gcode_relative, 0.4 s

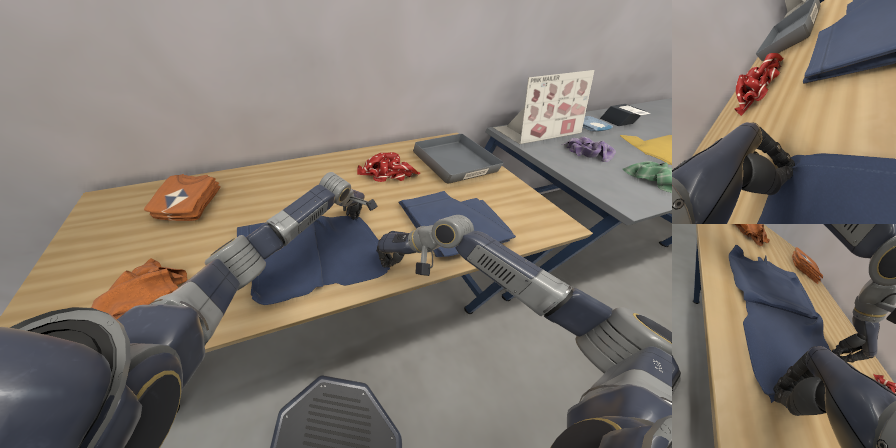R 488 -87 836, 0 0 -100, 35 94 0, 0, tips 14 41 125, 21 50 125, 2 50 125, -13 47 122, -28 49 109. L 672 29 835, 0 0 -100, -93 36 -1, 0, tips 14 -42 123, 22 -51 126, 8 -49 125, -13 -47 122, -27 -49 109. Base. Head 9 49. Camera 110 11 1430, 65 10 -75, 15 -99 0

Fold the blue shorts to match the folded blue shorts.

T1 G91 G1 X-0.2 Y2.2 Z9.0 A0.0 B0.0 C0.0 S0.5
T2 G91 G1 X-0.7 Y1.9 Z8.2
